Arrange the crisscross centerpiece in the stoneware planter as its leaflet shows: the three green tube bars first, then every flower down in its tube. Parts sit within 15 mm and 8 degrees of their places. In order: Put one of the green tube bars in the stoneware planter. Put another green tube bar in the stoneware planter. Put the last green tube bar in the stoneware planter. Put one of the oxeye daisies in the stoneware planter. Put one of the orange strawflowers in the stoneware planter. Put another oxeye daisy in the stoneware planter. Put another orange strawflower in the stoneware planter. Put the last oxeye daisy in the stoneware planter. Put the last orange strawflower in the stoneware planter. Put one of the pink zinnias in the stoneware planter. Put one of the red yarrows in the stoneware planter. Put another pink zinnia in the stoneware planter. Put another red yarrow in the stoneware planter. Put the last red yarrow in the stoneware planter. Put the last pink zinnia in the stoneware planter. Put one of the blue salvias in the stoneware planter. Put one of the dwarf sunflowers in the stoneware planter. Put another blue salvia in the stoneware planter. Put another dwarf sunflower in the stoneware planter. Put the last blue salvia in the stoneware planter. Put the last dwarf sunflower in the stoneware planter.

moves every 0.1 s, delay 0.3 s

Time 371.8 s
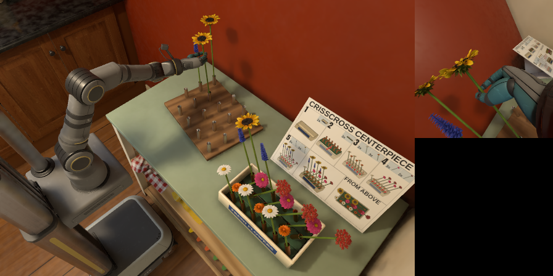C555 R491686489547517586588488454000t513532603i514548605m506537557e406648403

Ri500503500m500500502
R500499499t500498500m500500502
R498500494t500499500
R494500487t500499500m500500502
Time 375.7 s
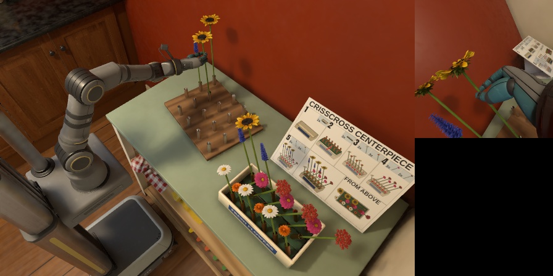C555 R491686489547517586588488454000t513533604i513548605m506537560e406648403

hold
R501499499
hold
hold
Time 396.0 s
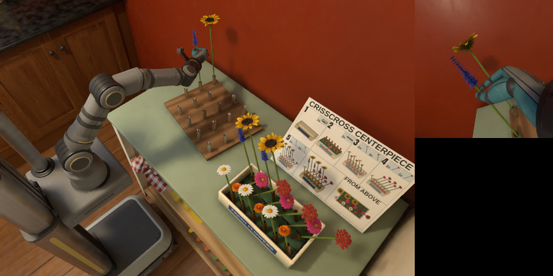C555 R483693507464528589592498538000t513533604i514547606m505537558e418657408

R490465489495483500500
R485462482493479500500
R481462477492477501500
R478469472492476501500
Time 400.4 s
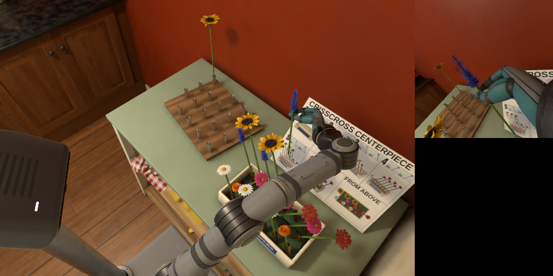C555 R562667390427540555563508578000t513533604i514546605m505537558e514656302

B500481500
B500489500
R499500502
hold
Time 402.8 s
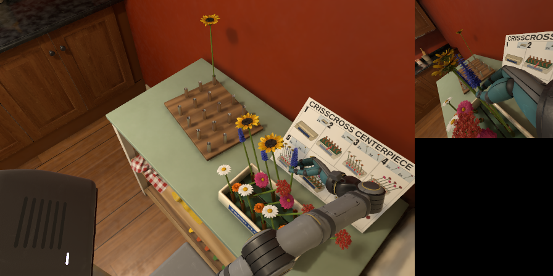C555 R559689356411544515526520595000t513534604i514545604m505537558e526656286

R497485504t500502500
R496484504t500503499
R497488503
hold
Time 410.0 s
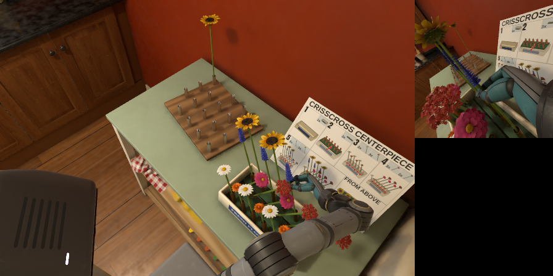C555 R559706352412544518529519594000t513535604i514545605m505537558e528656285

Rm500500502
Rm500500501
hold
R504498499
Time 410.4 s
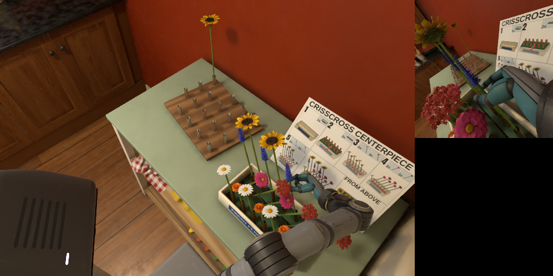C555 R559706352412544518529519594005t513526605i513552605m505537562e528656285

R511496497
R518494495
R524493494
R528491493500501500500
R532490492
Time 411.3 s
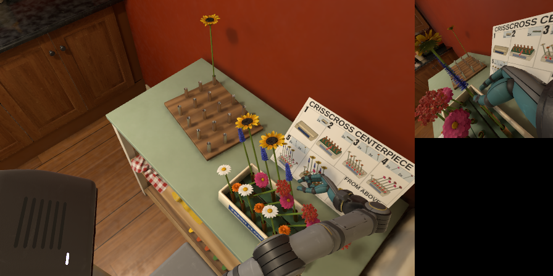C555 R569703350413545519530519594008t513525605i513553606m505537563e533661285

R530455507505516501500
R532447510506518500500
R532444512507520500500
R533443513508521500500
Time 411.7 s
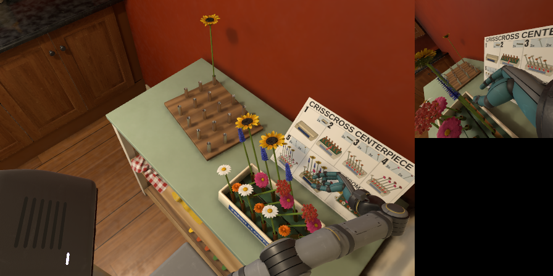C555 R578695350414543528538516591011t513523605i513556606m505537563e537665284

R532447514508521501500
R531453516508521501500
R527464517507519501500
R522476515506516500500
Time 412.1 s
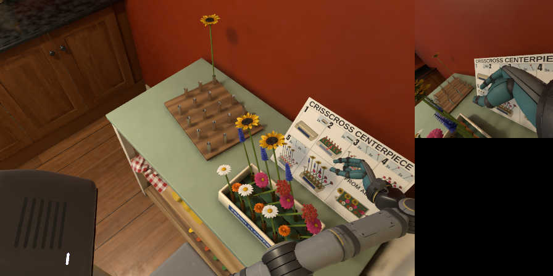C555 R588680353421542545554511584011t513523605i513556606m505537563e538665283

R515486511505511500500
R509493506
hold
R502499501
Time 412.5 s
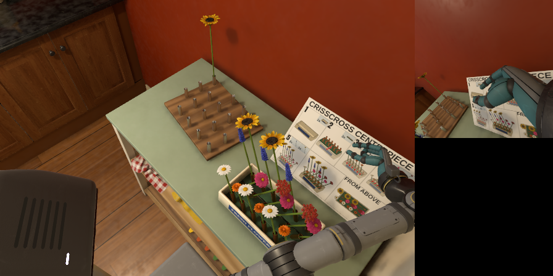C555 R598667360433536565571505570011t513523605i513556606m505537563e539667284

R501500500500501500500
hold
R500500500
hold
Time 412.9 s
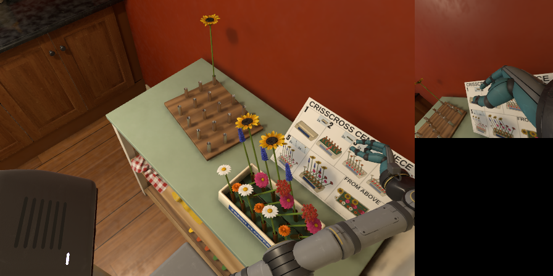C555 R599665361436535568574504568011t513523605i513556606m505537563e539667284

hold
hold
B500503500
B500509500
B500517500
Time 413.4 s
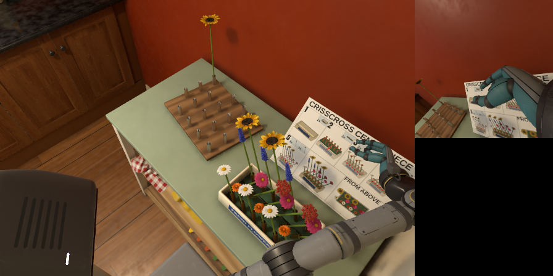C555 R599666361436535568574504567011t513523605i513556606m505537563e538667284

B500525500
B500532500
B500538500
B501544501
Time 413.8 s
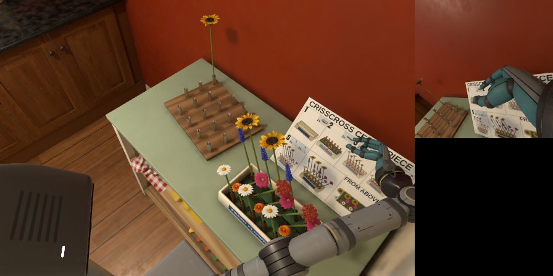C555 R597666364436535568574504567011t513523605i513556606m505537563e536667286

B501550501
B500556501
B500561500
B500566500
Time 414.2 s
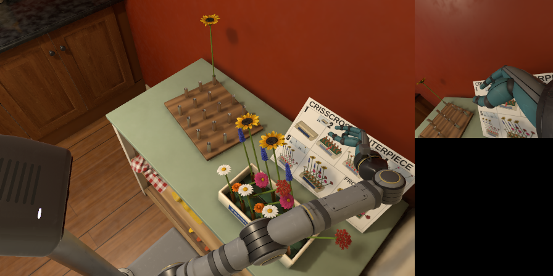C555 R586665375436535568574504567011t513523605i513556606m505537563e527667297

B501570500
B501573501
B501576501
B500578501
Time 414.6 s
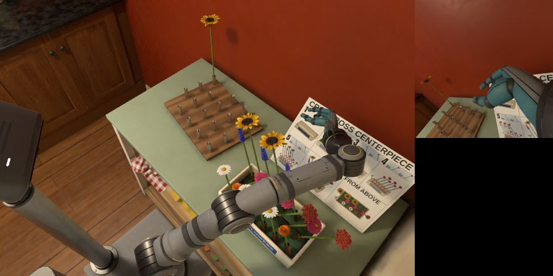C555 R569666394436535568574504567011t513523605i513556606m505537563e510667314

B500579500
B500580500
B501580501
B501579501
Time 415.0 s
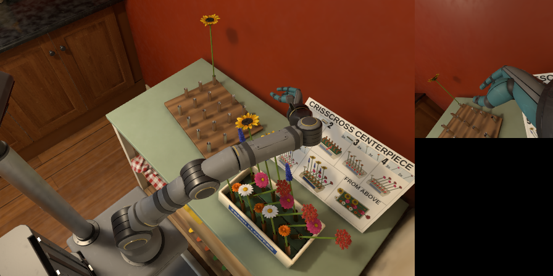C555 R551666413436535568574504567011t513523605i513556606m505537563e490667336

B501578501
B500576500
B500573501
B500570501
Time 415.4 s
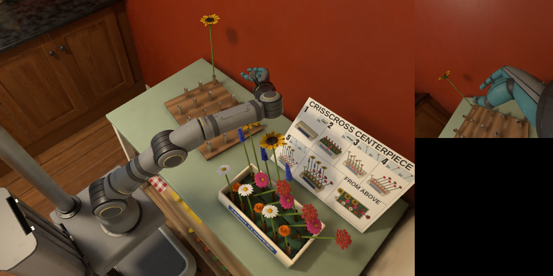C555 R529665437436535568574504568011t513523605i513556606m505537563e469667360

B501566501
B501562500
B500556500
B500551500
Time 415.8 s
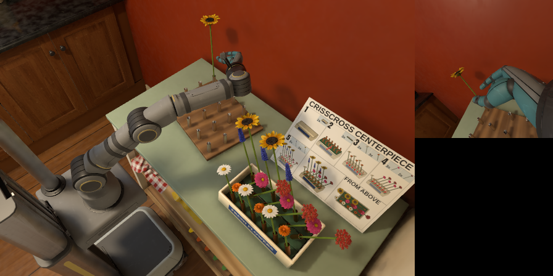C555 R509665459436535568573504568011t513523605i513556606m505537563e449667381

B500544500
B500538500
B500531500
B500525501
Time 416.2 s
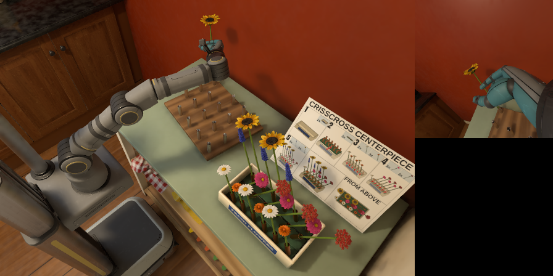C555 R493665476436535568573504568011t513523605i513556606m505537563e433667398

B500517501
B500510500
hold
hold
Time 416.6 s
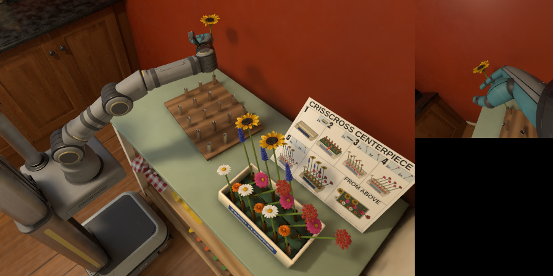C555 R483666486435535568573504568011t513523605i513556606m505537563e424667408

hold
hold
hold
R505499503501503500500
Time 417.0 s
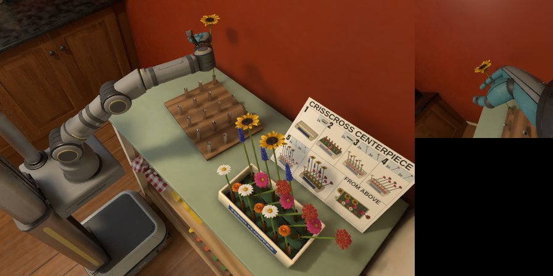C555 R482666487435535568573504568011t513523605i513556606m505537563e422667409

R510499506503507500500
R517503512505512500500
R523509517507516501500
R526519523508520501500
R528530527509521501500
R527538529509522500500
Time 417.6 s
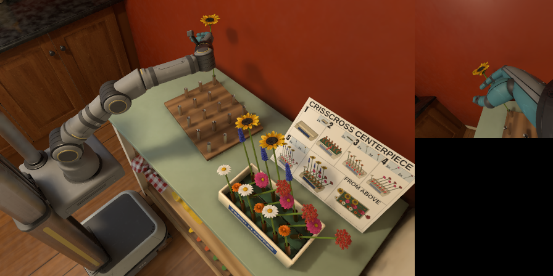C555 R485665489439533572577502564011t513523605i513556606m505537563e422666410

R526541528509522500500
R522537524508520501500
R517531521506517501500
R511523518505514501500
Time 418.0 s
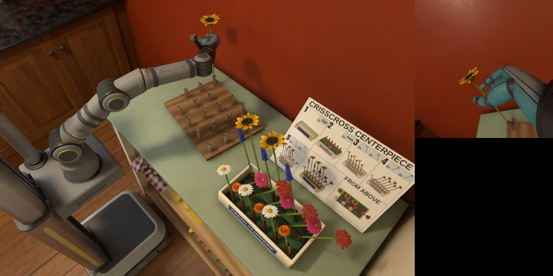C555 R494673497456525586589498546011t513523605i513556606m505537563e420665411

R506517516504511501500
R503510512
R501506506501504500500
hold
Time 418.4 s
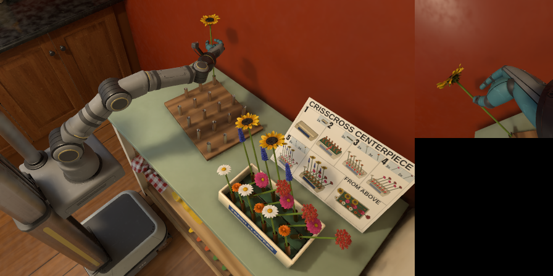C555 R500683504473518595596496528011t513523605i513556606m505537563e421667413

R500500500500501500500
hold
hold
R499500507
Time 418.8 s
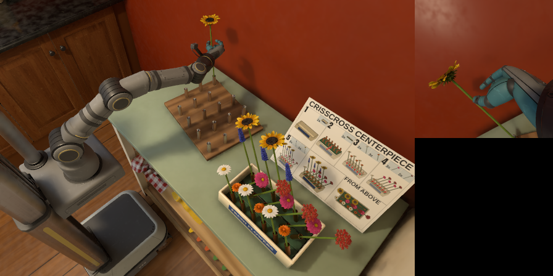C555 R501686507479516597597496522011t513523605i513556606m505537563e421668414

R498500515
R496502522
R496502524
R495503523
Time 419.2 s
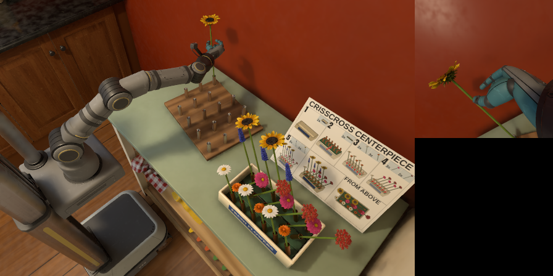C555 R501686508479516597598496521011t513523605i513556606m505537563e421668414

R496502521
R497501515
hold
hold
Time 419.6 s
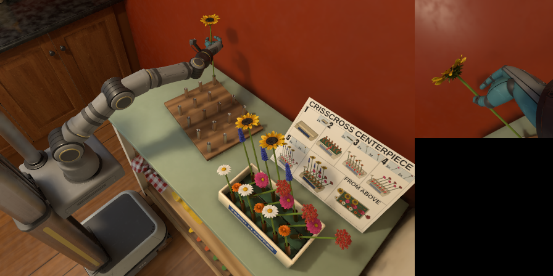C555 R500686516479516597598496522011t513523605i513556606m505537563e421671418

Rt500505500i500497500
Rt500507500i500494500
hold
Rt500506500i501494500
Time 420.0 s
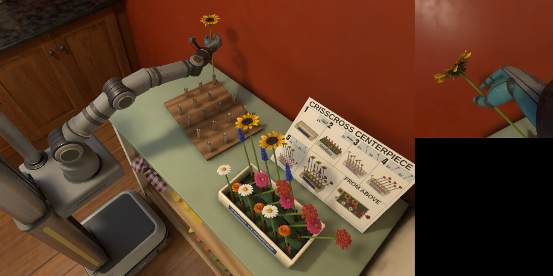C555 R499687519479516597598496522011t513523605i513556606m505537563e421673420

Rt500503499i500497499
Rt500505498i501495498m500500498
Rt500504500i501495500m500500499
R500495500t500499500i500501500
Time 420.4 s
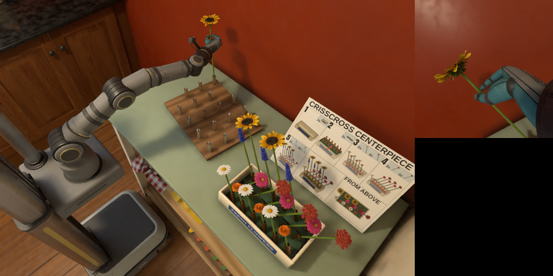C555 R499687519479516597598496521000t513531605i513549606m505537563e421673420

R499491500t500502499i500498499m500500499
R499487501m500500498
R499487501t500505499i500496499m500500497
R500490501
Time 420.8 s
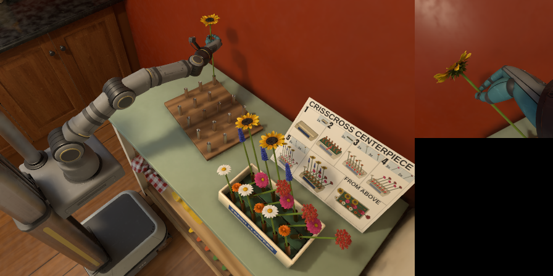C555 R499686519479516597598496521000t513532605i514548605m505537562e421673420

Rm500500498
R500497500
hold
Rm500500499
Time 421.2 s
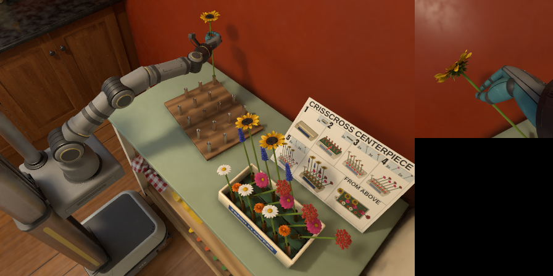C555 R499683519479516597598496521000t513533604i514547605m505537559e421672421

hold
R500502499
R500505499
R501509498
R501511498
R501510498t500502499i500498499
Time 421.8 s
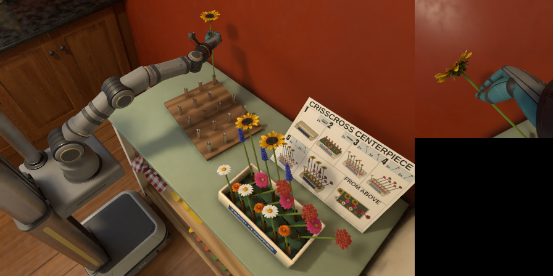C555 R499682519479516597598496521000t513533604i514547605m505537557e420672421

Rt500499500i500499500
Ri500501500
Rt500498500i500502500
Rt500498500i500503500
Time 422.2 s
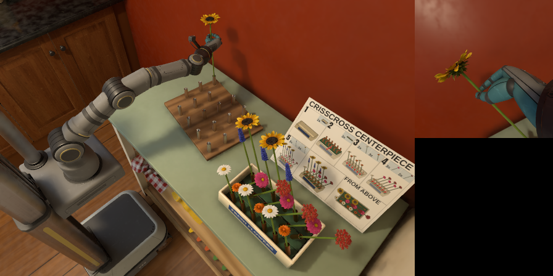C555 R499686519479516597598496521000t513533604i514547605m505537557e421673420

Rt500497500i499503500
R500500500t500492500i499507500m500500502
hold
hold
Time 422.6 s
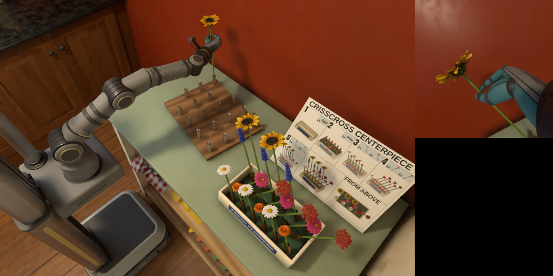C555 R499686519479516597598496521000t512531604i513549605m505537557e421673420

Rm500500502
hold
Rm500500502
R501499496t500499500
R502499489m500500502
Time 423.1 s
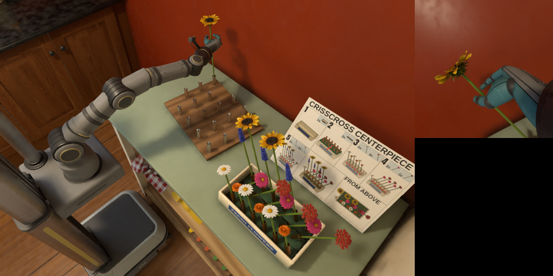C555 R499686519479516597598496521010t512523604i513556605m505537560e421673420

R504498482
R505498476
R505498475
R505498475
R504498480
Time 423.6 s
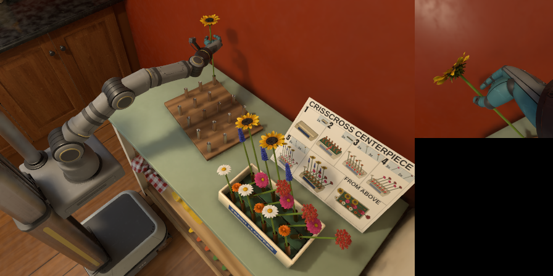C555 R499686517480516597598496521011t512523604i513556605m506537562e421672419

hold
hold
hold
hold
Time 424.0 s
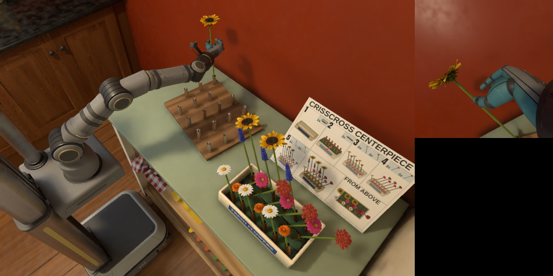C555 R501685509480516597598496521011t512523604i513556605m506537563e421668415

R498500507
R496501514
R495502521
R495502523500500499500
R495503523
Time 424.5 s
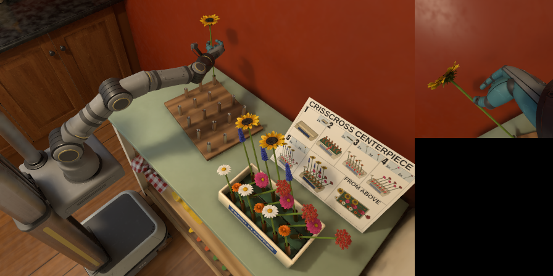C555 R501685508480516597598496521011t512523604i513556605m506537563e421668414

R496502520
R497502514
hold
hold
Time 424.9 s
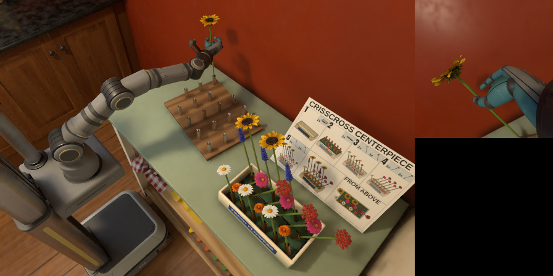C555 R500686514479516596597495522011t512523604i513556605m506537563e421671418

Rt500503500i500498500
R500499500t500505500i500496500
Ri500496500
Rt500504500i500495500
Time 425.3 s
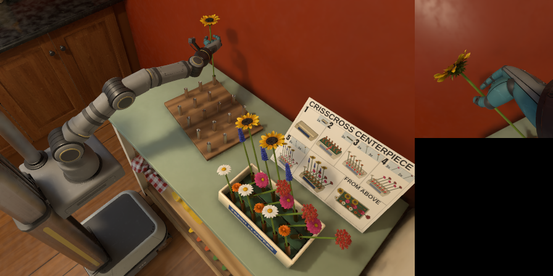C555 R499687518479516597597495522011t512523604i513556605m506537563e421672420

Rt500504500i500495500
Rt500504500i500495500
Rt500501500i500499500
Rt501504499i501496499m500500498
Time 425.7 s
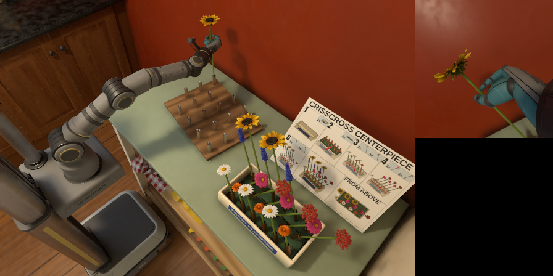C555 R499687518479516597598495522004t513527604i513552605m506537563e421672420

Rt500502500i500498500m499500500
R500495500t500504500i501496500
R500491501t500502499i500498499
R499487501i500497498m500500498
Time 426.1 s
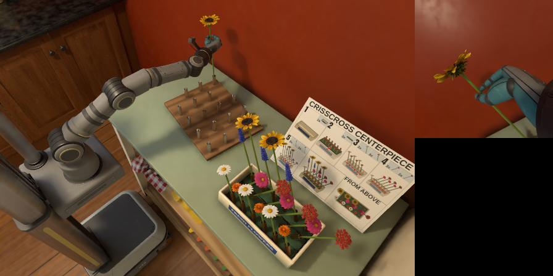C555 R499687518479516597598495522000t513531604i513548605m506537562e421672420

R499486501t501505498i501495498m501500497
hold
R500494500t500505499m500500497
hold
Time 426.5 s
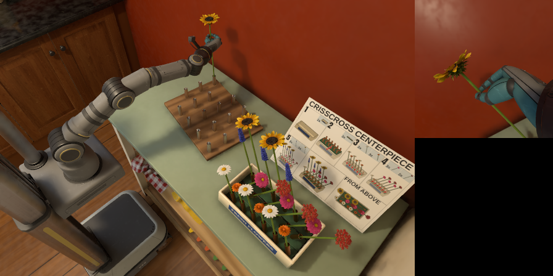C555 R499685518479516597597495522000t513531604i514546605m505537562e421672420

hold
hold
R500503499
R501507498
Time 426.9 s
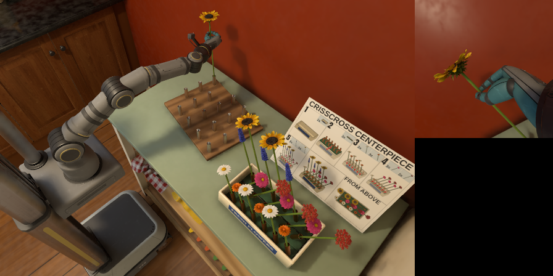C555 R498682519479516597598495522000t513532604i514546605m505537558e420672420

R501510498
R501511498t500503499i500497499
R501508499t500501500i500499500
Rt500499500i500501500
Rt500499500i500501500
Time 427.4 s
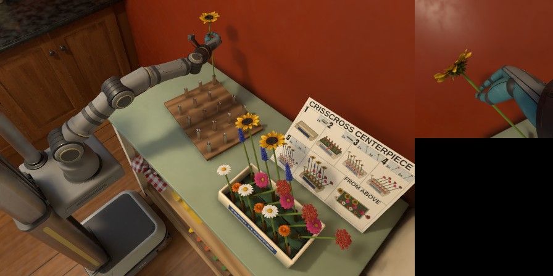C555 R499684518480516597598495522000t513532604i514546605m505537558e421672420

Rt500498500i500502500
Rt500497500i500503500
Rt500494500i499506500m500500501
Rt500493500i499507500m500500502
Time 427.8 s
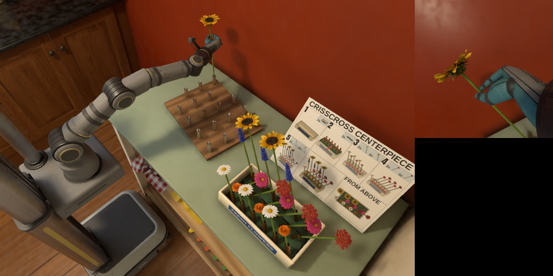C555 R499686518479516597598495522000t513531604i514547605m505537558e421672420

Ri499506500m500499503
hold
Rm500500502
hold
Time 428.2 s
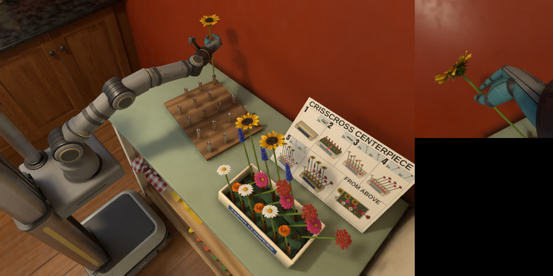C555 R499686518479516597598495522006t512526604i513552605m505537559e421672420

R500500498
R501499493m500500501
R503499486
R504498480
R505498475
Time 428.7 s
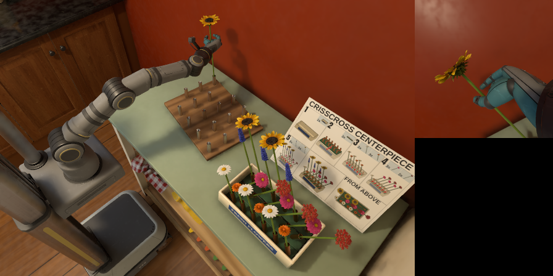C555 R499686518479516597598495522011t512523604i513556605m505537562e421672420

R505498475
R505498477
R503498484
hold
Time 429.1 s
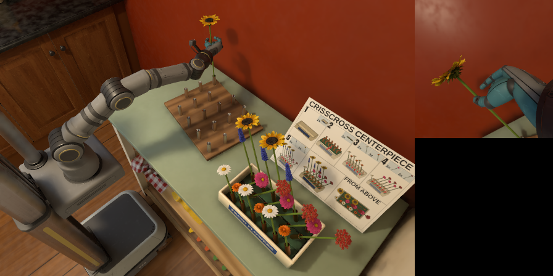C555 R500686512480516597598495522011t512523604i513556605m505536562e421670417

hold
hold
hold
R499501507
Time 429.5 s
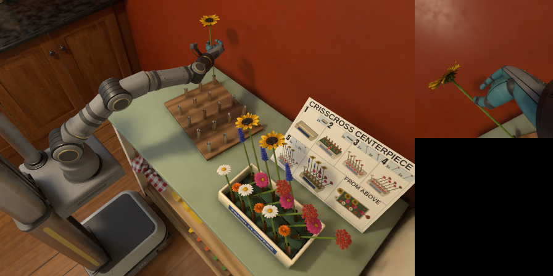C555 R501685507480516597598495521011t512523604i513556605m505536562e421667413

R498502515
R496503521
R496502523
R495502522
R496501520
R497501514
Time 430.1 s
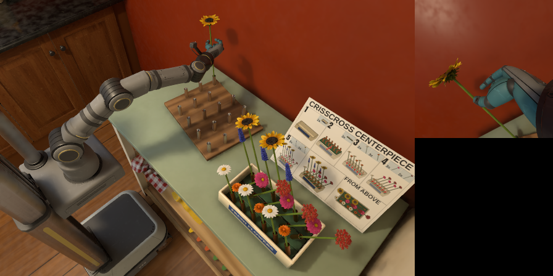C555 R500686511479516596597495522011t512523604i513556605m505536562e421669415

hold
hold
R500500500t500502500i500497500
Rt500505500i500495500
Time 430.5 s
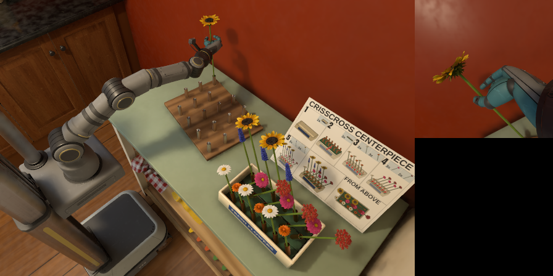C555 R499687517479516596597495522011t512523604i513556605m505536562e421672419

Ri500495500
Rt500504500i500495500
Rt500504500i500495500
Rt500504500
